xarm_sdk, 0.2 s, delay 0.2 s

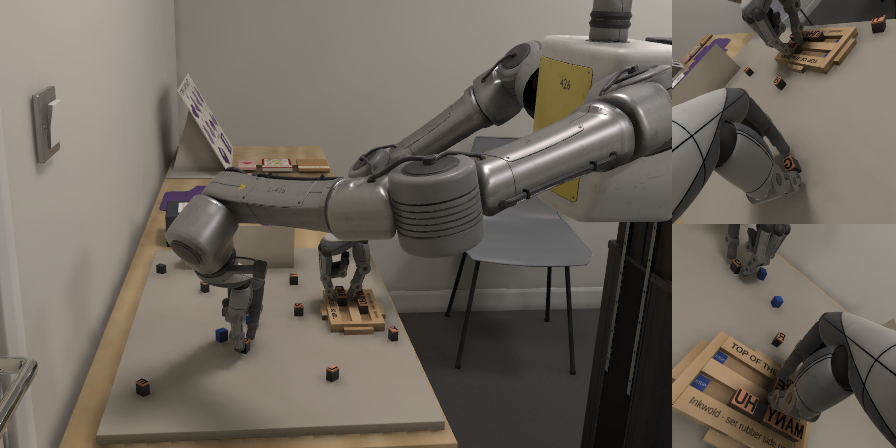R 481 -16 47, 0 0 -100, 100 -1 0, 4, tips 16 36 134, 17 65 135, 7 47 74, -11 45 66. L 653 135 40, 0 0 -100, 40 92 0, 13, tips 15 -30 134, 17 -71 135, 7 -47 80, -11 -43 71. Base. Camera 646 1223 577, -11 -95 -31, -99 11 3
right.set_servo_cartesian([481.2, -16.2, 47.0, 180.0, -0.1, 89.3])
right.set_gripper_position(29)
right.move_thumb(16.2, 36.1, 134.2)
right.move_index(17.3, 64.8, 135.3)
right.move_middle(7.1, 47.0, 73.8)
right.move_ring(-10.7, 44.6, 65.5)
left.set_servo_cartesian([652.9, 135.2, 40.0, 180.0, -0.2, 156.6])
left.set_gripper_position(103)
left.move_thumb(15.2, -30.2, 133.9)
left.move_index(16.6, -70.7, 135.4)
left.move_middle(6.7, -47.2, 80.2)
left.move_ring(-11.3, -43.3, 70.8)
base.move(0.0, 0.0, 0.0)

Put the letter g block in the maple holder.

right.set_servo_cartesian([481.1, -16.1, 46.4, 180.0, 0.0, 89.3])
right.set_gripper_position(41)
right.move_thumb(16.1, 34.9, 134.3)
right.move_index(17.3, 65.8, 135.3)
right.move_middle(7.0, 47.0, 74.1)
right.move_ring(-10.7, 44.1, 65.8)
left.set_servo_cartesian([653.0, 135.3, 39.9, 180.0, -0.2, 156.6])
left.set_gripper_position(38)
left.move_thumb(16.0, -35.3, 133.9)
left.move_index(16.7, -64.1, 135.5)
left.move_middle(6.6, -47.2, 79.7)
left.move_ring(-11.3, -43.5, 70.0)
base.move(0.0, 0.1, 0.0)
